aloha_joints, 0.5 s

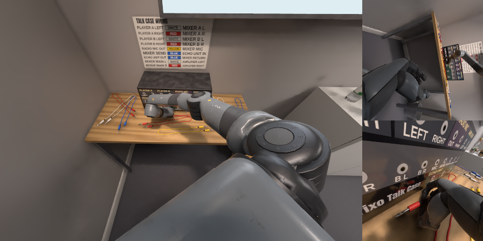R joints 61 26 -78 38 -141 76 -36, 664 -266 802, 33 -7 -94, -14 -99 3, 13, tips 17 26 108, 26 66 109, 6 44 76, -13 40 67. L joints -53 24 -25 74 -28 68 129, 85 146 786, 21 -96 19, -87 -9 49, 24, tips 16 -27 124, 25 -67 125, 6 -67 125, -14 -67 121. Torso joints 742. Base. Head -32 52. Camera 114 -40 1489, 52 -33 -79, -54 -84 0
[-0.932, 0.413, -0.434, 1.295, -0.497, 1.178, 2.245, 0.25, 0.016, -0.027, 0.124, 0.025, -0.067, 0.125, 0.006, -0.067, 0.125, -0.014, -0.067, 0.121, 1.058, 0.450, -1.356, 0.655, -2.460, 1.332, -0.635, 0.13, 0.017, 0.026, 0.108, 0.026, 0.066, 0.109, 0.006, 0.044, 0.076, -0.013, 0.040, 0.067, 0.742, 0.000, 0.000, 0.000, -0.566, 0.909]

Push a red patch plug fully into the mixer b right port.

[-0.932, 0.413, -0.434, 1.297, -0.498, 1.175, 2.246, 0.25, 0.017, -0.027, 0.124, 0.025, -0.067, 0.125, 0.006, -0.067, 0.125, -0.015, -0.067, 0.121, 1.057, 0.467, -1.363, 0.659, -2.443, 1.297, -0.745, 0.13, 0.017, 0.026, 0.108, 0.025, 0.066, 0.109, 0.006, 0.043, 0.075, -0.013, 0.040, 0.067, 0.742, 0.000, 0.000, 0.000, -0.566, 0.909]
